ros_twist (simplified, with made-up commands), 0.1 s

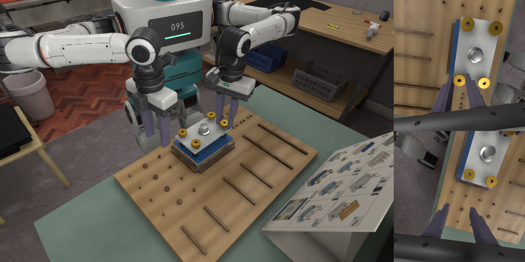R 441 -221 153, 0 0 -100, 94 34 0, 50. L 455 -1 123, 0 0 -100, -88 -47 0, 27. Base. Camera 890 -369 619, -62 38 -69, 51 86 1

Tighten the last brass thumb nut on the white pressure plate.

right_twist: {linear: {x: 0.000, y: 0.000, z: 0.000}, angular: {x: 0.00, y: 0.00, z: 0.00}}
right_gripper: {position: 0.050}
left_twist: {linear: {x: 0.000, y: 0.000, z: 0.000}, angular: {x: 0.00, y: 0.00, z: 0.00}}
left_gripper: {position: 0.042}
cmd_vel: {linear: {x: 0.000, y: 0.000}, angular: {z: 0.00}}
